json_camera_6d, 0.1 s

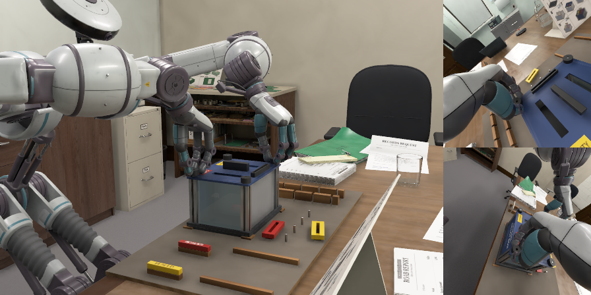R -69 47 1232, 0 98 21, 61 -17 78, 15, tips 20 39 153, 34 75 154, 9 75 155. L 139 22 1339, 2 97 22, -78 -13 61, 15, tips 22 -41 153, 34 -76 154, 9 -76 154. Base. Camera 1223, -1 -98 -21
{"right": {"position": [-0.069, 0.047, 1.232], "rotation": [-0.796, -0.126, 0.592, 0.606, -0.166, 0.778], "gripper": 0.015, "thumb": [0.020, 0.039, 0.153], "index": [0.034, 0.075, 0.154], "middle": [0.009, 0.075, 0.155]}, "left": {"position": [0.139, 0.022, 1.339], "rotation": [-0.626, 0.185, -0.757, -0.780, -0.125, 0.614], "gripper": 0.015, "thumb": [0.022, -0.041, 0.153], "index": [0.034, -0.076, 0.154], "middle": [0.009, -0.076, 0.154]}, "base": [0.000, 0.000, 0.000]}

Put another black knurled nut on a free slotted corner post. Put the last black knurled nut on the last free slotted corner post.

{"right": {"position": [-0.069, 0.047, 1.233], "rotation": [-0.566, -0.170, 0.807, 0.825, -0.129, 0.551], "gripper": 0.001, "thumb": [0.023, 0.049, 0.151], "index": [0.033, 0.072, 0.153], "middle": [0.009, 0.070, 0.153]}, "left": {"position": [0.141, 0.021, 1.338], "rotation": [-0.852, 0.119, -0.509, -0.523, -0.172, 0.835], "gripper": 0.000, "thumb": [0.021, -0.049, 0.151], "index": [0.033, -0.073, 0.153], "middle": [0.009, -0.073, 0.153]}, "base": [0.000, 0.000, 0.000]}
